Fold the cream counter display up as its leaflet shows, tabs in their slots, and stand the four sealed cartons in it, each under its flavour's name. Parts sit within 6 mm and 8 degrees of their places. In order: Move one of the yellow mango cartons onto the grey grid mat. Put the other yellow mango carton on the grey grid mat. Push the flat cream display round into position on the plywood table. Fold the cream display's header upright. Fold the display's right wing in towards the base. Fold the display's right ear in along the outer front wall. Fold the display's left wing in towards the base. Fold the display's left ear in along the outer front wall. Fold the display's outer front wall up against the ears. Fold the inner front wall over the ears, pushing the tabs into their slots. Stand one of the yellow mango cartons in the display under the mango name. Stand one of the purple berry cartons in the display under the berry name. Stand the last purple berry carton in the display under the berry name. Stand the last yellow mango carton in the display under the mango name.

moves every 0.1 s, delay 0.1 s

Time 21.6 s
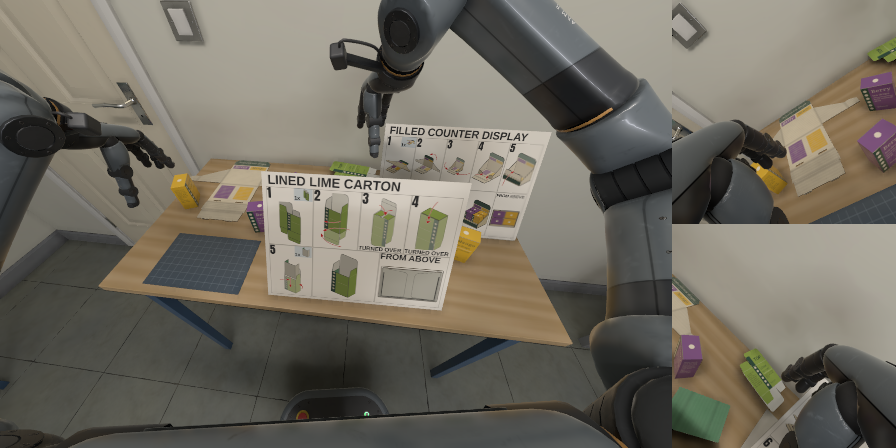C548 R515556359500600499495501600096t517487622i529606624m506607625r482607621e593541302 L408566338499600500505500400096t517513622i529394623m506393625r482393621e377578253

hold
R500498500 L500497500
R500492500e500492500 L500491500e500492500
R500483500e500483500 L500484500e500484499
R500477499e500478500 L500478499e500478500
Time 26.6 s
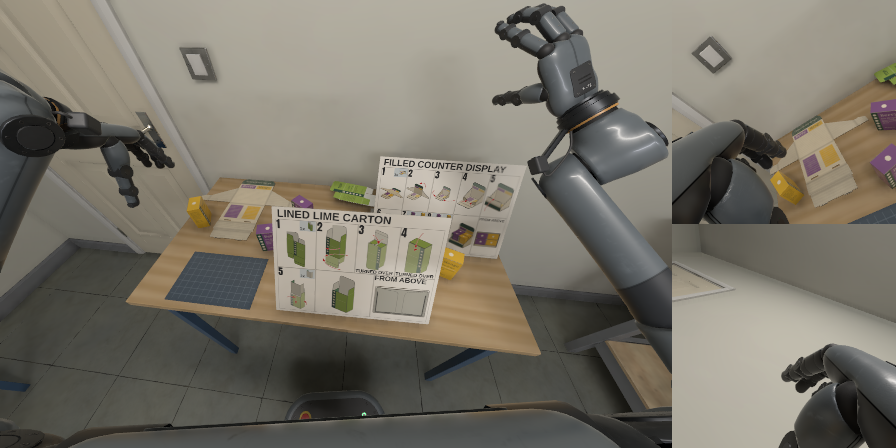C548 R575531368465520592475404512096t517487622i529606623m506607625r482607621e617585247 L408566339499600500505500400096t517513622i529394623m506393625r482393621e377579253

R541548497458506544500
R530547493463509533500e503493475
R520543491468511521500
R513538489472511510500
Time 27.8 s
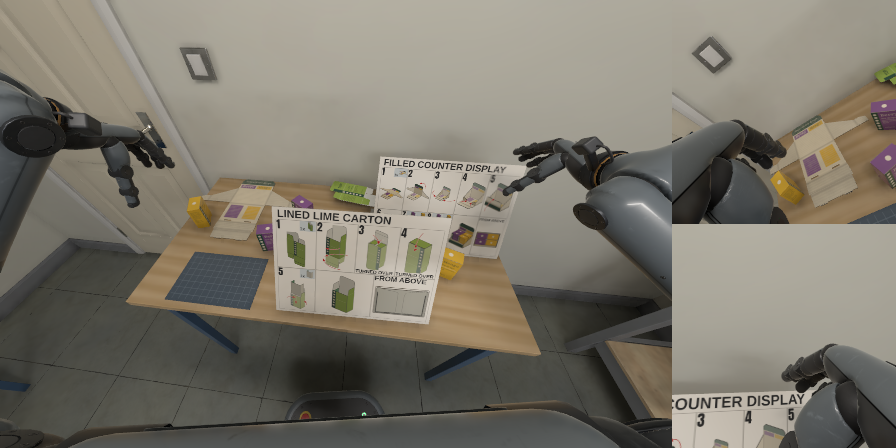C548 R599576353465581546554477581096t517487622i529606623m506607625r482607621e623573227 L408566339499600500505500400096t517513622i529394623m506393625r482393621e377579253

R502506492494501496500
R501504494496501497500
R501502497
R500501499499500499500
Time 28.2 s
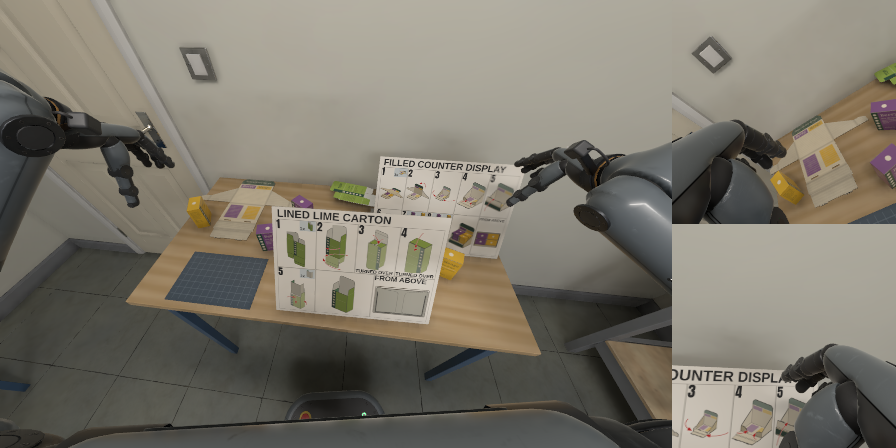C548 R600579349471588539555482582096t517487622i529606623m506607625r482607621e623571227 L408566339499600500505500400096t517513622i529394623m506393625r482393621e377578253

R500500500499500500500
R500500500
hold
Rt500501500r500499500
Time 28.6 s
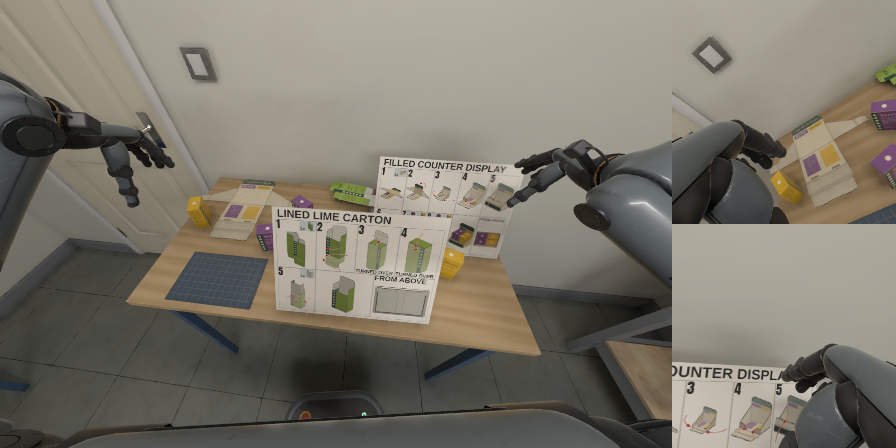C548 R601579349471588537555483582096t517487622i529606623m506607625r482607621e623570227 L408566339499600500505500400096t517513622i529394623m506393625r482393621e377578253

R498505499i500499500m500499500
R495511498t500502501i500498501m500497500r500497500
R490523495t500502501i500497501m500496500r500497500
R485534493501500501500t500505502i499495501m500498500
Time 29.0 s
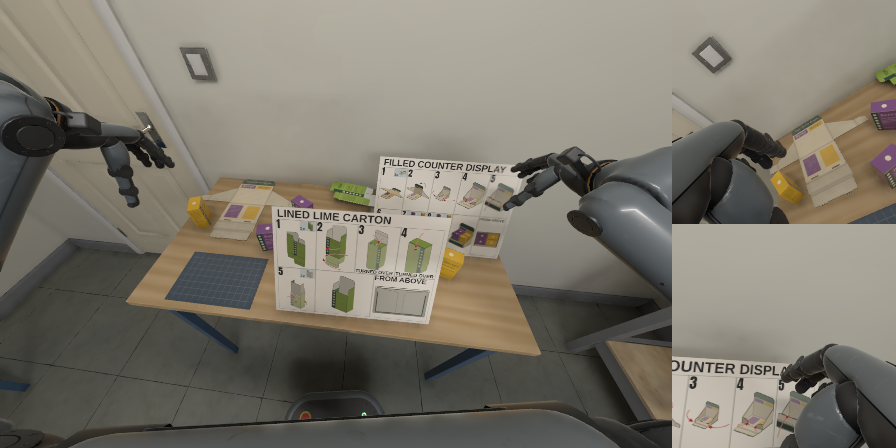C548 R599583348472588538555483582096t517489622i529605624m506605625r482605621e623571226 L408566339499600500505500400096t517513622i529394623m506393625r482393621e377578253

R483539492i500497501r500496500
R483539492501500501500t500510502i500496501m500499500r501494500
R482540492t500503500i500498500m500498500r500498500
R482541491500500502500t500504500i500496500m500495500r500495500
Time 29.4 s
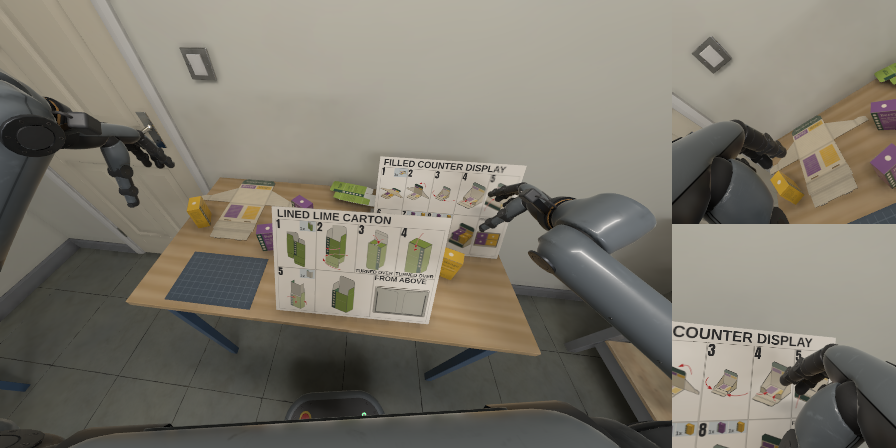C548 R592600345470587539555482582088t517496624i528600625m506603625r483599621e619579222 L408566339499600500505500400096t517513622i529394623m506393625r482393621e377578253

R482540491t500501499i500497499m500495500r500495500e488519489
R483540492501500501500t500503499i500497499m500493500e487519490
R484539492501500501500t500503500i500496500r500495500
R484537492t499505500i499495500m500495500r500496500
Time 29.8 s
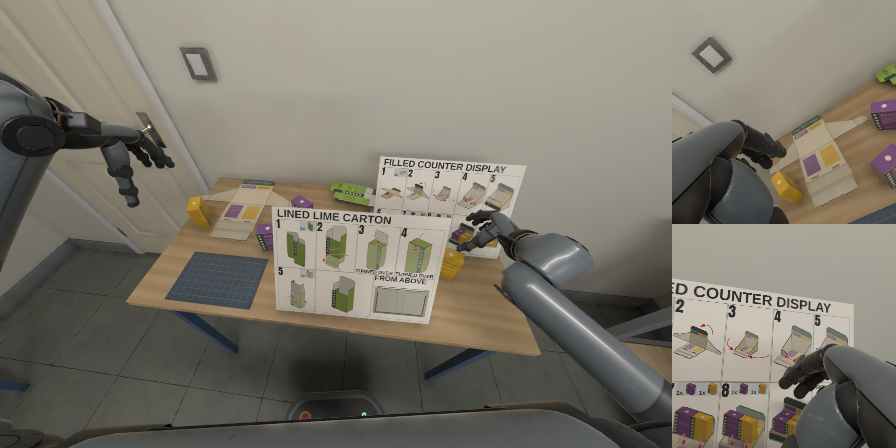C548 R584617341469586540556483581080t517499623i528595624m506597624r483594621e614588217 L408566339499600500505500400096t517513622i529394623m506393625r482393621e377578253

R488527494500499501500m500495500
R493515497t500506500i500497500m500498500r500498500
R497507499500500501500t501517500i499491501m500495500
Rt500502500i500498500m500499500
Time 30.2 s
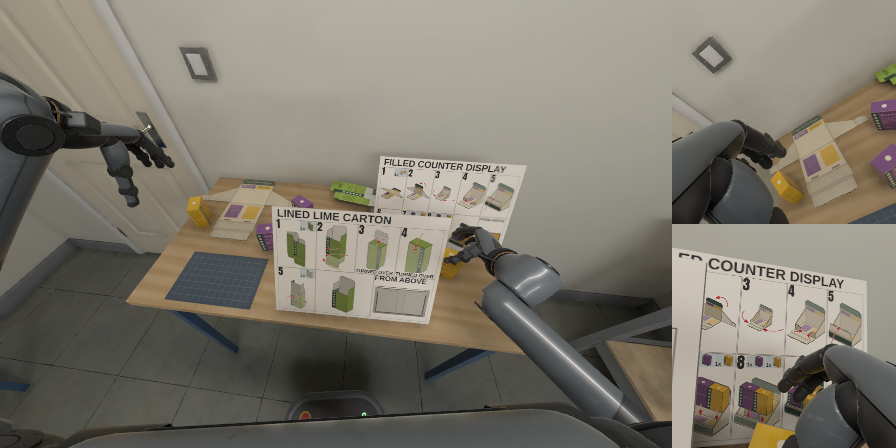C548 R579627339468586539555483582069t517505624i528590625m506592624r484590621e609594214 L408566339499600500505500400096t517513622i529394623m506393625r482393621e377578253

Rt500495500i500501500m500499500
hold
Rt500496500i500502500m500499500r500499500
R501504500
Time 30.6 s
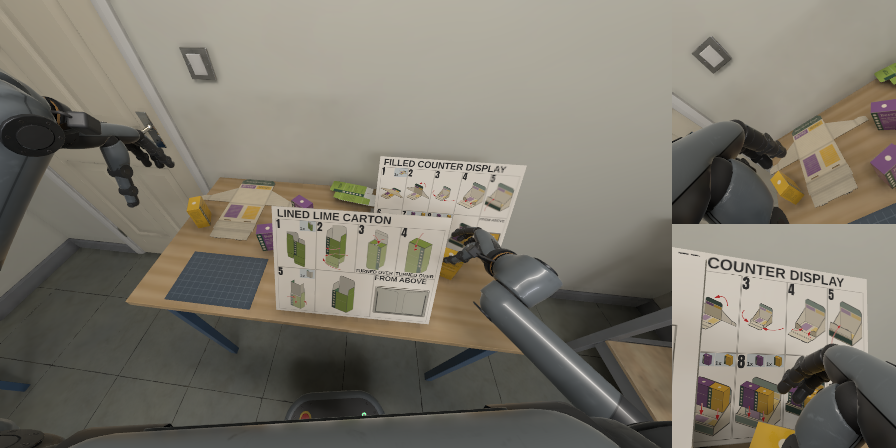C548 R579627339467586540556483581069t517504624i527589625m506590624r484590621e608595214 L408566339499600500505500400096t517513622i529394623m506393625r482393621e377578253

R502510500500499500500t500501500i500498500m500497500r500497500
R504518500t500502500i500499500m500499500r500498500
R505523500500498500500t500507500i500497500m500498500r500496500
R504522500t500503500i500497500m500497500
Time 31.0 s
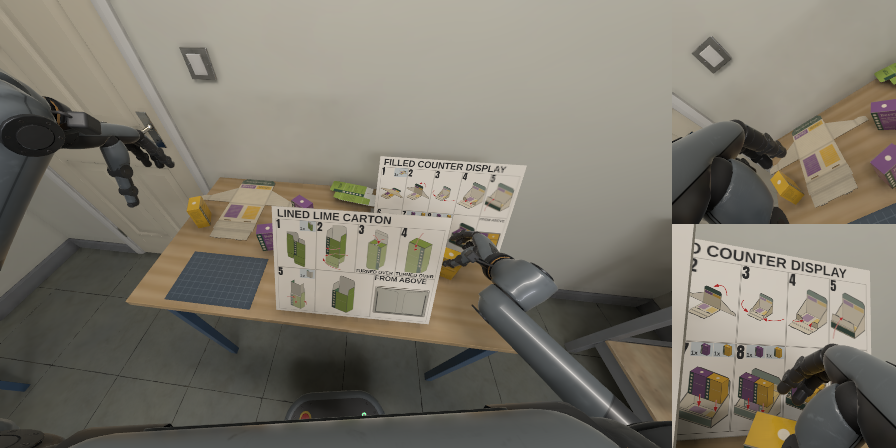C548 R580633339467586539555484582066t517505624i527588625m506588624r484588621e607596213 L408566339499600500505500400096t517513622i529394623m506393625r482393621e377578253

R503517500i500499500m500498500r500496500
R501514500t500505500i500496500m500496500
R500512500t500503500m500496500r500496500
R500508500t500503500i500496500m500495500r500495500
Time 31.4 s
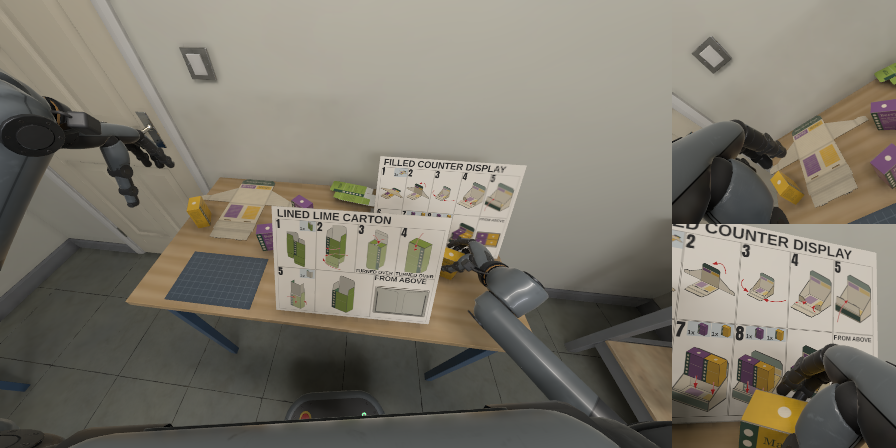C548 R581640339466586539554484583058t517510624i527585625m506585625r484584621e605598213 L408566339499600500505500400096t517513622i529394623m506393625r482393621e377578253

R500505500t500503500i500496500m500495500r500495500
Ri500496500m500495500r500495500e502498501
Rt500503500i500495500m500495500r500495500
Rt500503500i500495500m500495500r500495500
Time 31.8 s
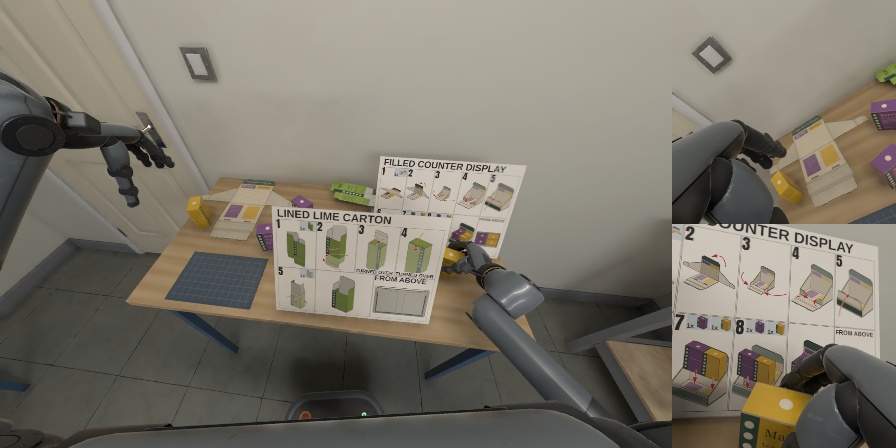C548 R581642339467586539554483583049t517514624i527580625m506579625r485578621e604599213 L408566339499600500505500400096t517513622i529394623m506393625r482393621e377578253

Rt500504500i499494500m500495500r500495500
Rt500504500i499494500m500495500r500495500
Rt500505500i499494500m500495500r500495500
Rt500500499i500499500m500495500r500499500
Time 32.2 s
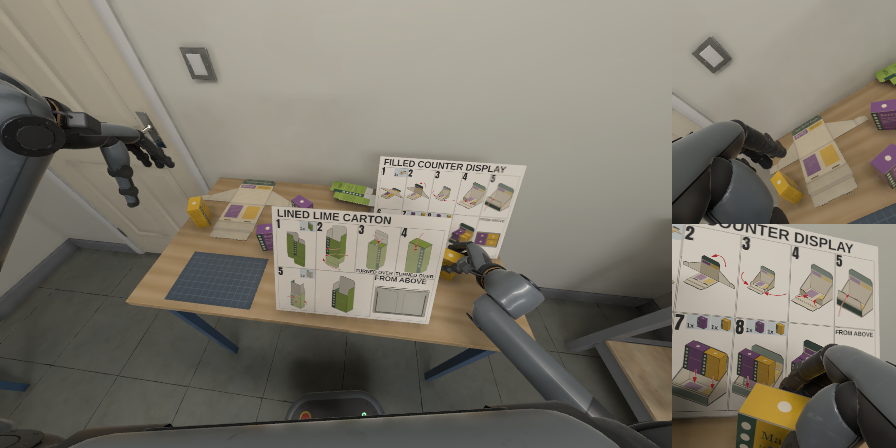C548 R581642339467586539554483583040t517516624i526574625m506573625r485572621e604599213 L408566339499600500505500400096t517513622i529394623m506393625r482393621e377578253

Rt500505499i500497499m500500499r500499500
Rt500511498i500495498m500499499r500499500
Rt501516498i499493499m500498499r500498499
Rr500497499
Ri499492499m500496499
Rr500498500
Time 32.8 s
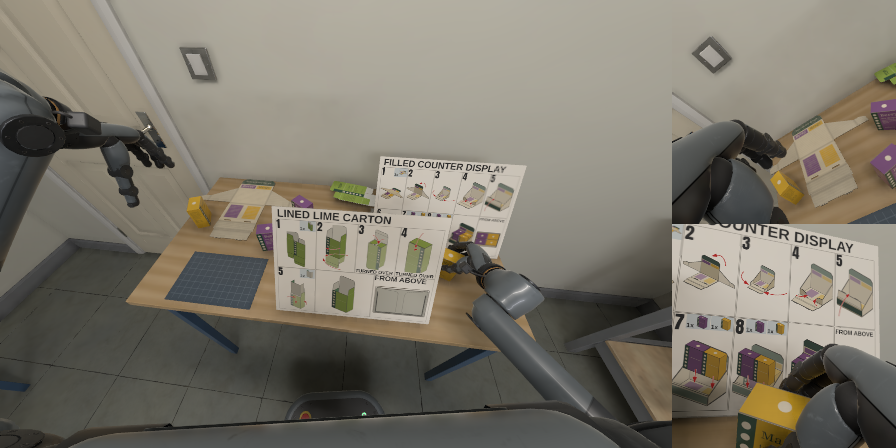C548 R581642339467586539554483583038t517518624i526572625m506572624r485571621e604599213 L408566339499600500505500400096t517513622i529394623m506393625r482393621e377578253

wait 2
R500496500
R500492500
R500485502500499500500
R500477504
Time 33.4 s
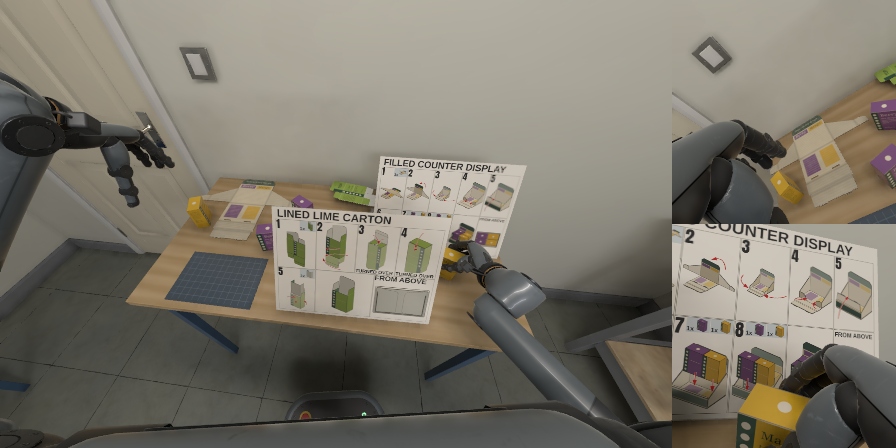C548 R581640339467586539554483583038t517518624i526572625m506572624r485571621e605598213 L408566339499600500505500400096t517513622i529394623m506393625r482393621e377578253

R502468512500497500500
R503462520500494500500
R503459526500493500500
R503458529500493500500e526466532
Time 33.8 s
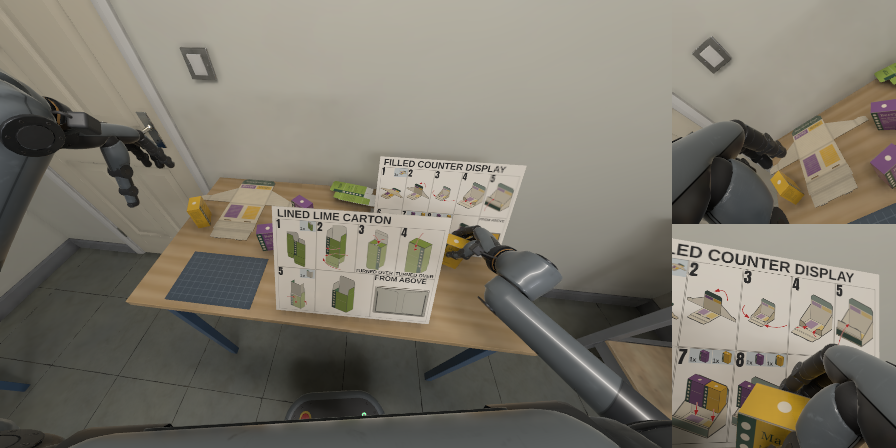C548 R582628344465586537549483585037t517518624i526572625m506572624r485571621e612591219 L408566339499600500505500400096t517513622i529394623m506393625r482393621e377578253

R502456529500492500500
R500453527500491500500
R495453522501491500500
R490453518501491500500
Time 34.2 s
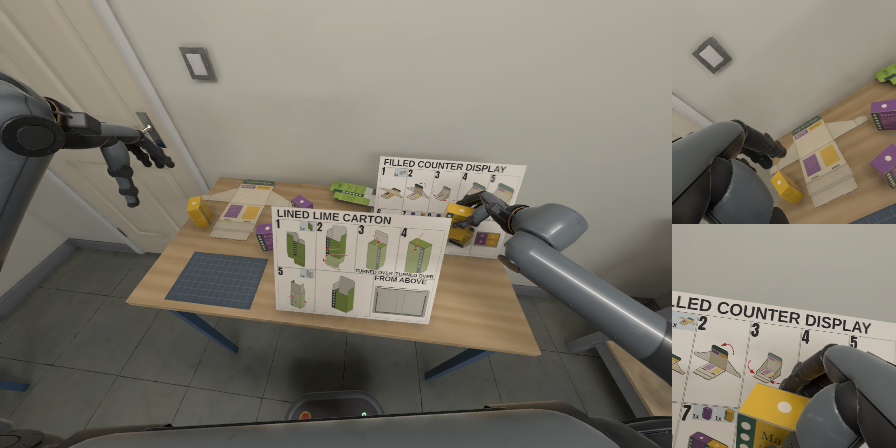C548 R583610356460586532539484591037t517518624i526572625m506572624r485571621e622576233 L408566339499600500505500400096t517513622i529394623m506393625r482393621e377578253

R487452515500491500500
R484450513500491499500e505460521
R481452509500491499500
R479455504500492500500
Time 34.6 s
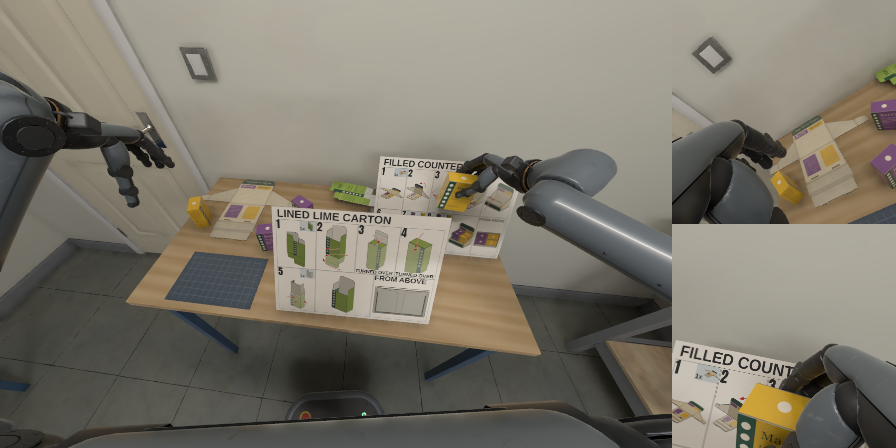C548 R577589364456586527526483595037t517518624i526572625m506572624r485571621e625560243 L408566339499600500505500400096t517513622i529394623m506393625r482393621e377578253

R474455499500492501500
R471456495500491500500
R471459494500492500500
R475464495500493500500
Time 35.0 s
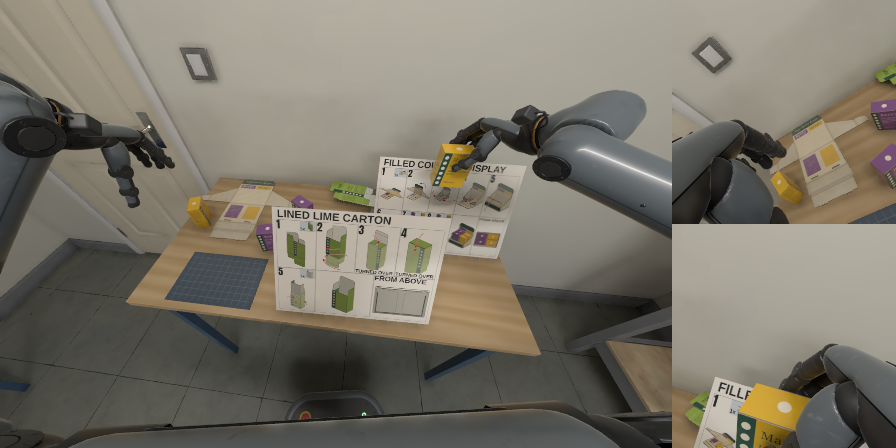C548 R566570364453586521513483598037t517518624i526572625m506572624r485571621e625549249 L408567339499600500505500400096t517513622i529394623m506393625r482393621e377579253

R482473497500495500500
R489482498500497501500
R495492499500498501500
hold
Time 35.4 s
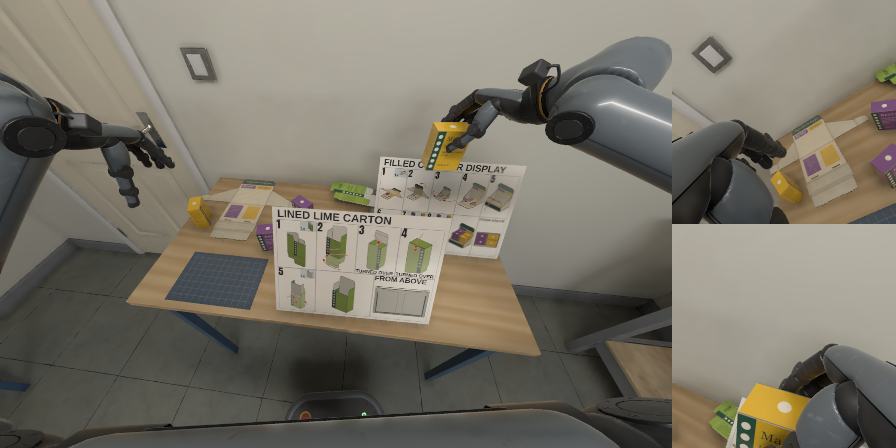C548 R558558362452586517506484598037t517518624i526572625m506572624r485571621e624543253 L408567339499600500505500400096t517513622i529394623m506393625r482393621e377579253

hold
hold
hold
B500500504
B500500510
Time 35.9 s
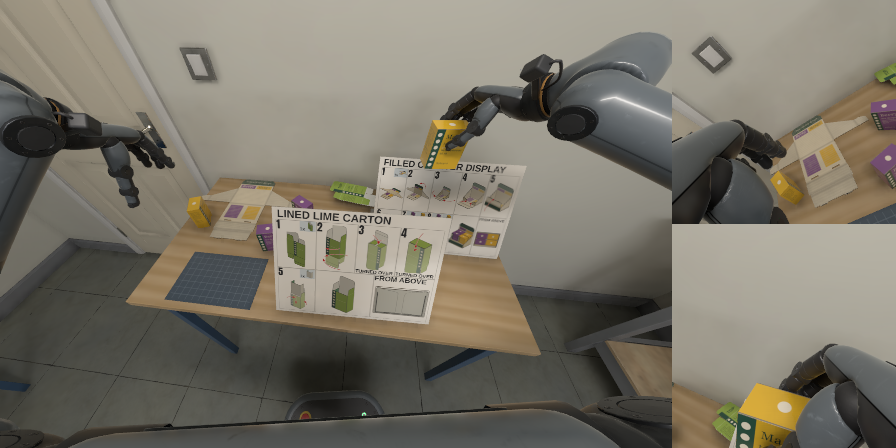C548 R557557362451586517505484599037t517518624i526572625m506572624r485571621e624543253 L408566339499600500505500400096t517513622i529394623m506393625r482393621e377579253

B500500518
B500500526
L498500499 B500500534
R498499500 B500500540
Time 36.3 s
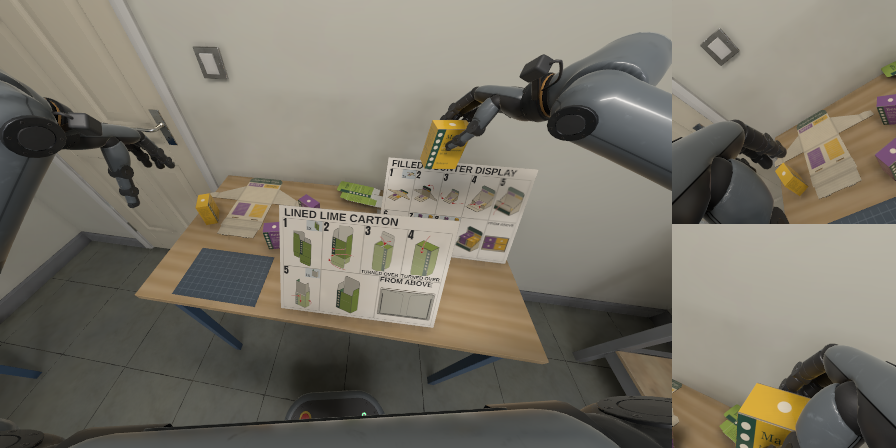C548 R557557362451586517505484599037t517518624i526572625m506572624r485571621e624543253 L408566339499600500505500400096t517513622i529394623m506393625r482393621e377579253

B500500545
Rm500497499r500497499 B500500551
L499500499 B500500556
B500500562
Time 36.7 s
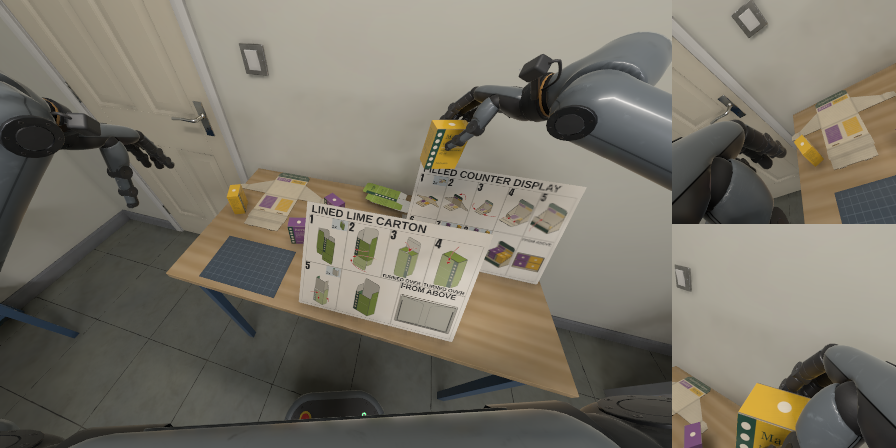C548 R557557362451586517505484599037t517518624i526572625m506572624r485571621e624543253 L407566338499600500505500400096t517513622i529394623m506393625r482393621e377579253

R499499500 B500500567
B500500571
R499500500 B500500575
B500500578
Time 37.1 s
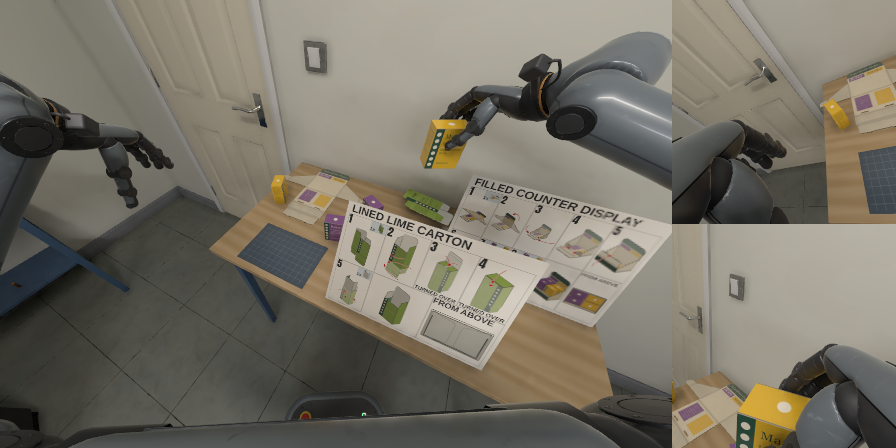C548 R557557362451586517505484599037t517518624i526572625m506572624r485571621e624543254 L407567338499600500505500400096t517513622i529394623m506393625r482393621e377579253

B500500581
L499500499 B500500584
R499499499 B500500585
B500500585
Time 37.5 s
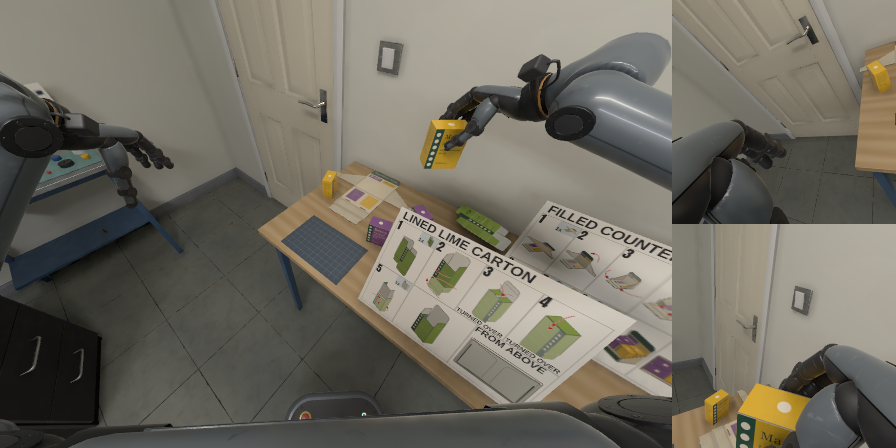C548 R557558362451586517505484599037t517518624i526572625m506572624r485571621e624543254 L407567338499600500505500400096t517513622i529394623m506393625r482393621e377579252

B500500585
B500500585
B500500584
B500500581
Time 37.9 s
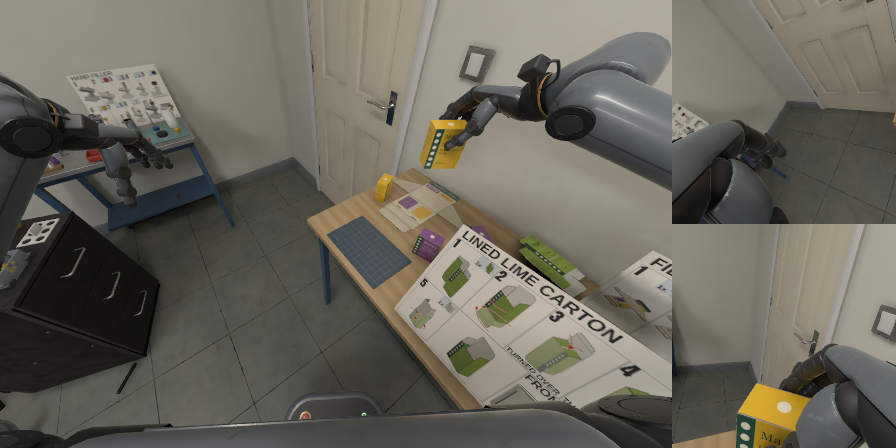C548 R557557362451586517505484599037t517518624i526572625m506572624r485571621e624543254 L407567338499600500505500400096t517513622i529394623m506393625r482393621e377579252

B500500579
B500500576
B500500571
B500500567
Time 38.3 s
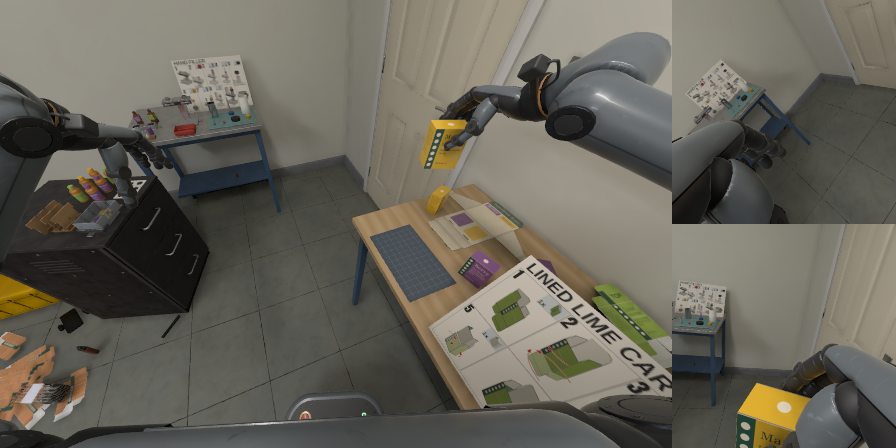C548 R557557362451586517505484599037t517518624i526572625m506572624r485571621e624543254 L407567338499600500505500400096t517513622i529394623m506393625r482393621e377579252

B500500563
L501500500 B500500557
R501500499 B500500551
L501499500 B500500545
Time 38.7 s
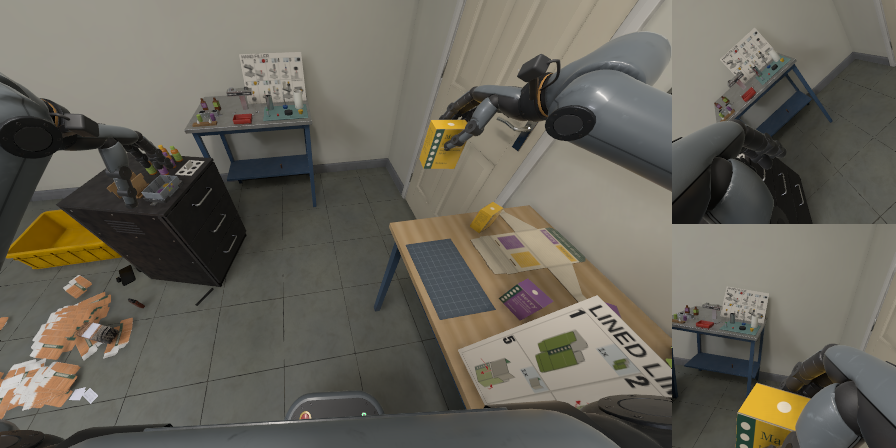C548 R557557362451586517505484599037t517518624i526572625m506572624r485571621e624543254 L407567338499600500505500400096t517513622i529394623m506393625r482393621e377579252

B500500538
R501499500 B500500532
R501499500 L501500500 B500500525
B500500518
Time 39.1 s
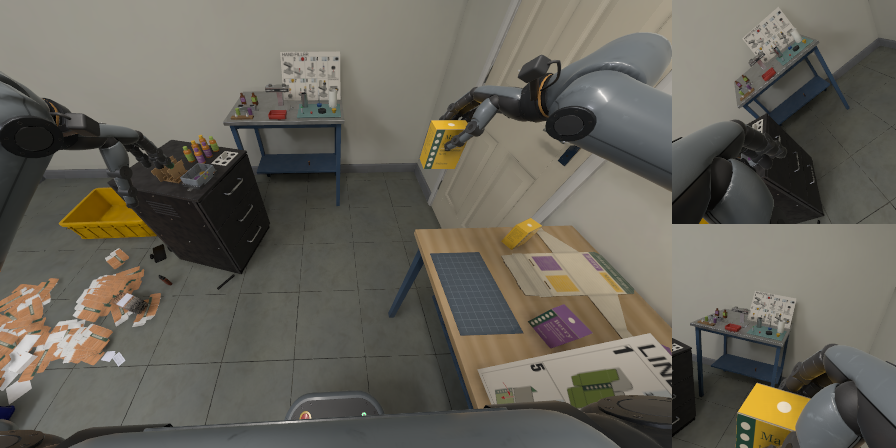C548 R557558362451586517505484599037t517518624i526572625m506572624r485571621e624543254 L407567338499600500505500400096t517513622i529394623m506393625r482393621e377579253

B500500511
R502500499 L501499500
hold
L501500500
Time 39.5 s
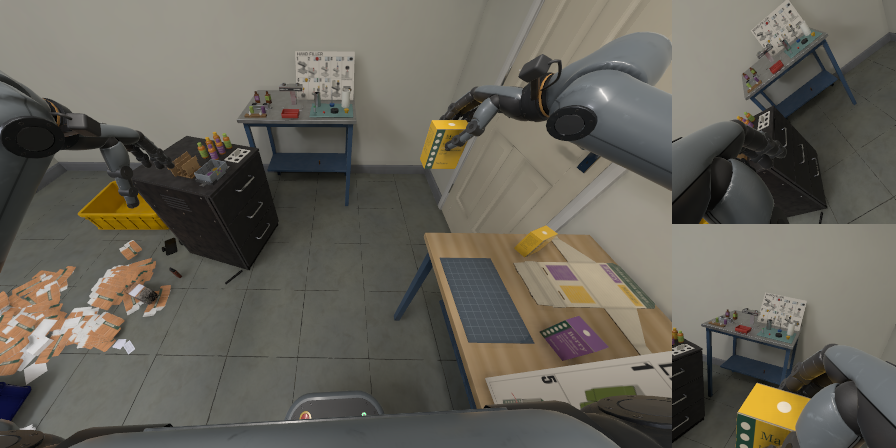C548 R557557362451586517505484599037t517518624i526572625m506572624r485571621e624543253 L408567338499600500505500400096t517513622i529394623m506393625r482393621e377579253

hold
hold
hold
B501500500
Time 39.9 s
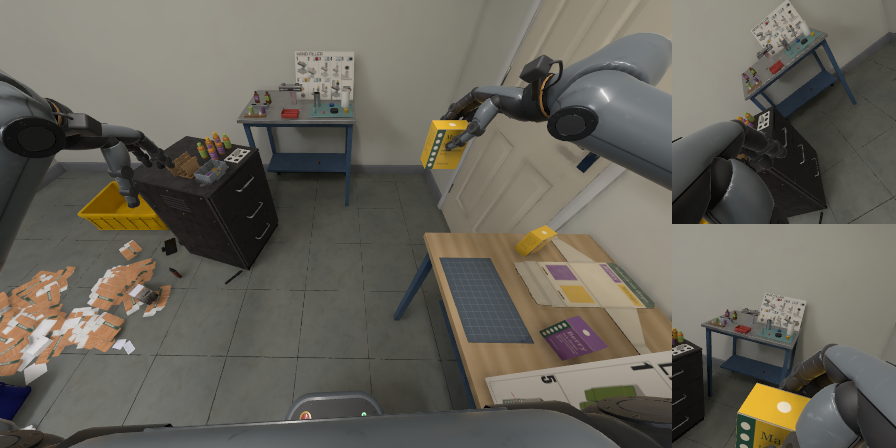C548 R557558362451586517505484599037t517518624i526572625m506572624r485571621e624543253 L408567338499600500505500400096t517513622i529394623m506393625r482393621e377579253

B505500500
B511500500
B517500501
B522500501
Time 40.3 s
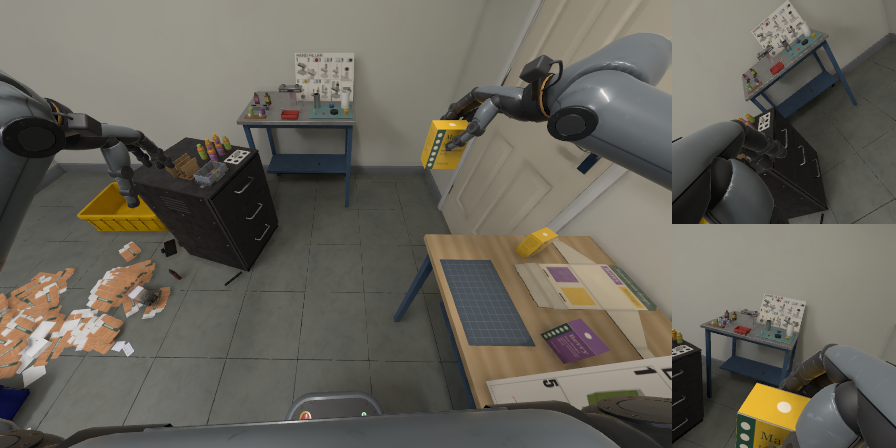C548 R557557362451586517505483598037t517518624i526572625m506572624r485571621e624543253 L408566339499600500505500400096t517513622i529394623m506393625r482393621e377579253

B526500501
B531500500
B536500500
B541500500
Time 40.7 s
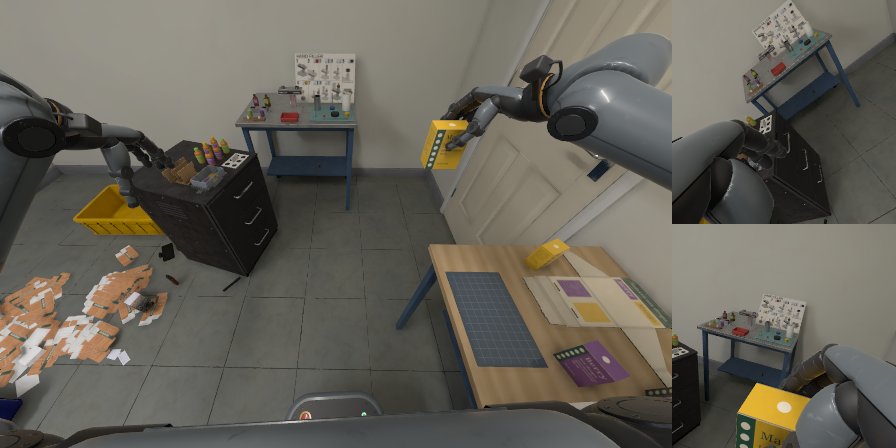C548 R557557362451586517505483599037t517518624i526572625m506572624r485571621e624543252 L408566339499600500505500400096t517513622i529394623m506393625r482393621e377579251

B546500501
B550500501
B554500501
B557500501
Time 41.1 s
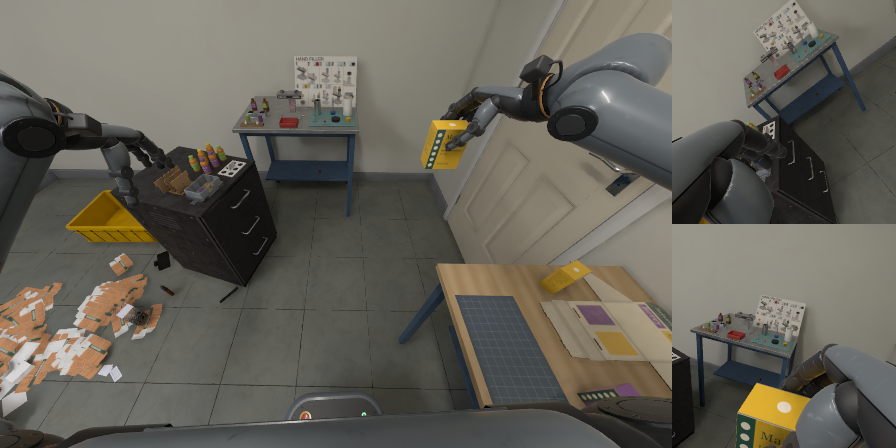C548 R557558362451586517505484599037t517518624i526572625m506572624r485571621e624543250 L408567338499600500505500400096t517513622i529394623m506393625r482393621e377579250

B560500501
B563500500
B566500500
B569500501
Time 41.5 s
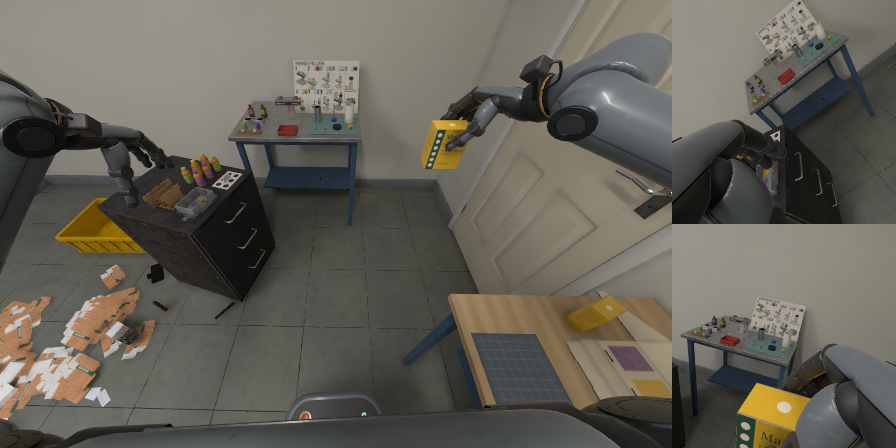C548 R557557362451586517505483599037t517518624i526572625m506572624r485571621e624543250 L408566339499600500505500400096t517513622i529394623m506393625r482393621e377579250

B571500501
B572500501
B573500501
B574500501
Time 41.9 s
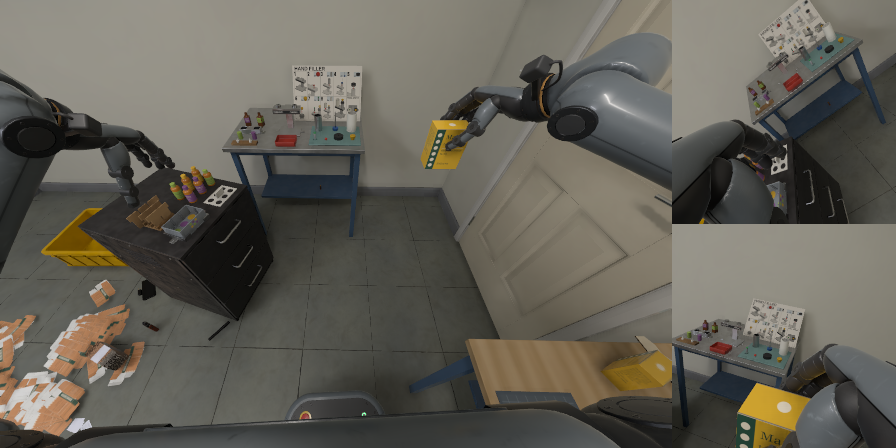C548 R557558362451586517505484599037t517518624i526572625m506572624r485571621e624543249 L408567338499600500505500400096t517513622i529394623m506393625r482393621e377579249

B575500501
B575500501
B574500501
B574500501
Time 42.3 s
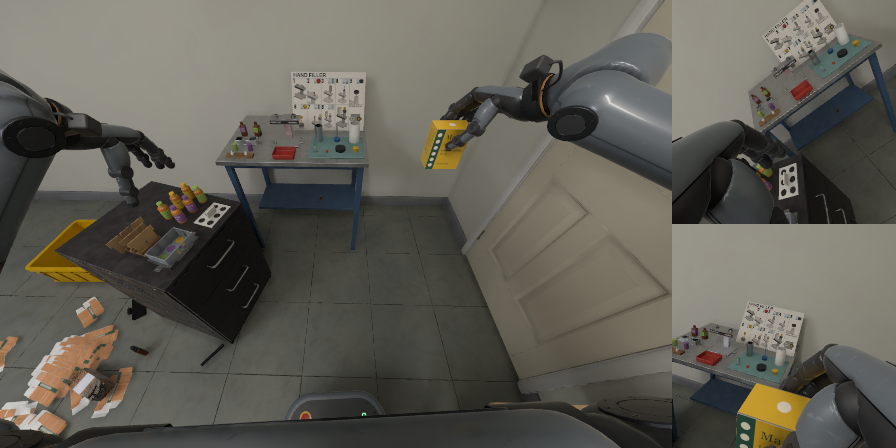C548 R557558362451586517505484599037t517518624i526572625m506572624r485571621e624543249 L408567338499600500505500400096t517513622i529394623m506393625r482393621e377579249

B572500501
B570500501
B568500500
B567500500
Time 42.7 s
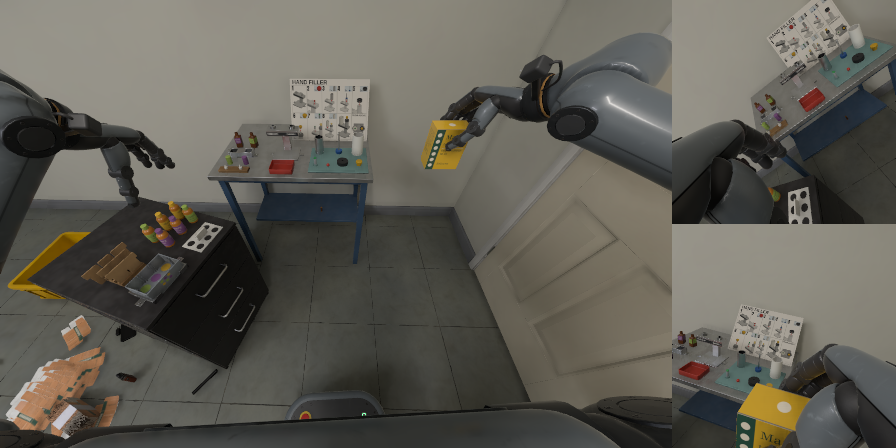C548 R557558362451586517505484599037t517518624i526572625m506572624r485571621e624543249 L408567338499600500505500400096t517513622i529394623m506393625r482393621e377579249

B564500500
B561500501
B557500501
B554500501
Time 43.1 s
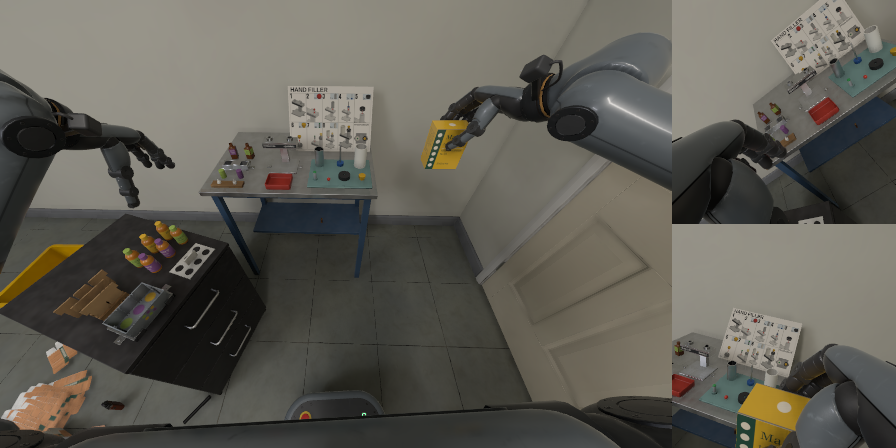C548 R557558362451586516505484599037t517518624i526572625m506572624r485571621e624543250 L408567338499600500505500400096t517513622i529394623m506393625r482393621e377579249

B550500501
B546500501
B542500500
B537500500
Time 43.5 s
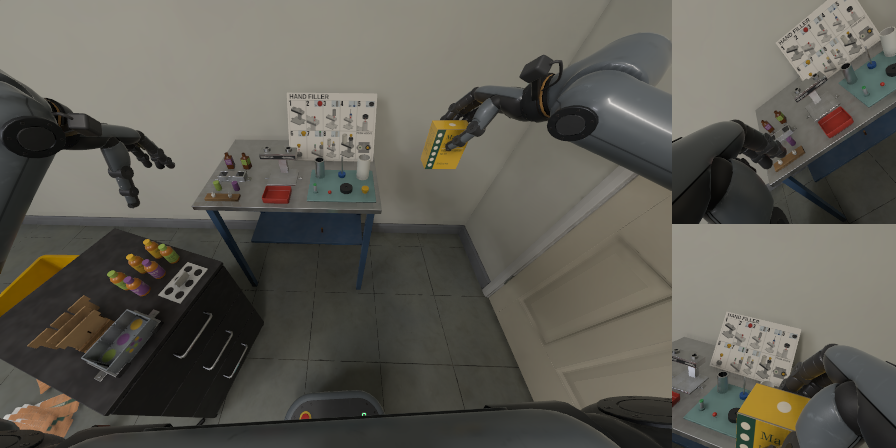C548 R557558362451586517505484599037t517518624i526572625m506572624r485571621e624543251 L408567338499600500505500400096t517513622i529394623m506393625r482393621e377579250

B532500500
B527500500
B522500500
B517500500
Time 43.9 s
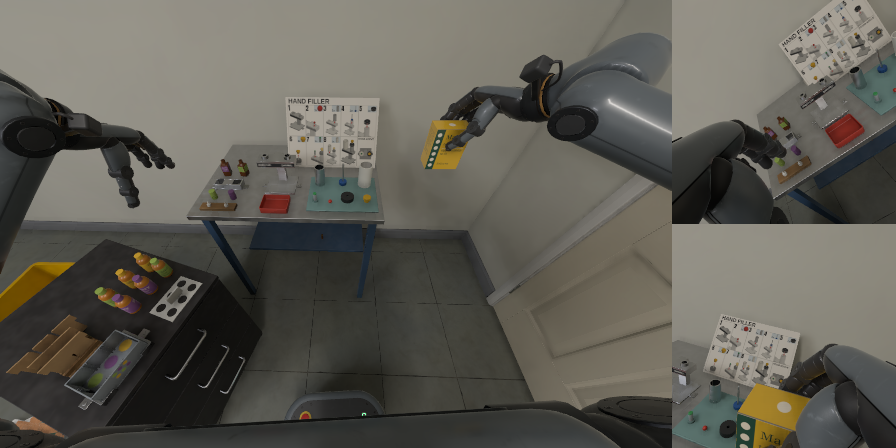C548 R557558362451586516505484599037t517518624i526572625m506572624r485571621e624543252 L408567338499600500505500400096t517513622i529394623m506393625r482393621e377579251

B512500500
B506500500
B502500499
B500500496
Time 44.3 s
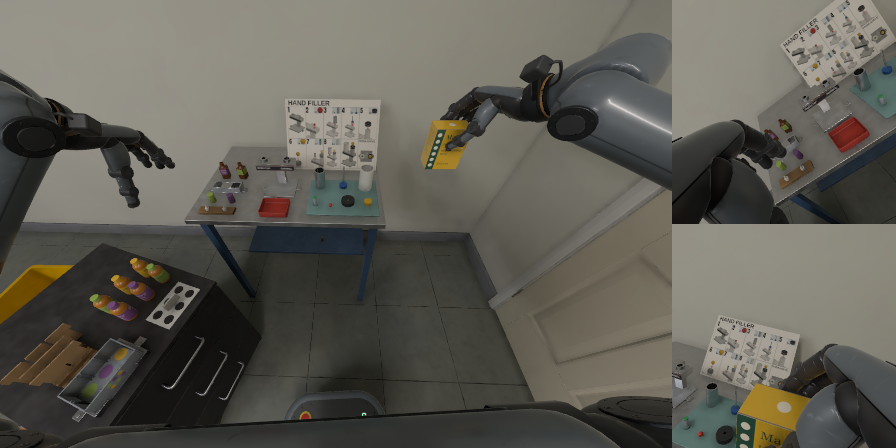C548 R557558362451586516505484599037t517518624i526572625m506572624r485571621e624543253 L408567338499600500505500400096t517513622i529394623m506393625r482393621e377579252

B501500490
B503500484
B504500479
B505500475
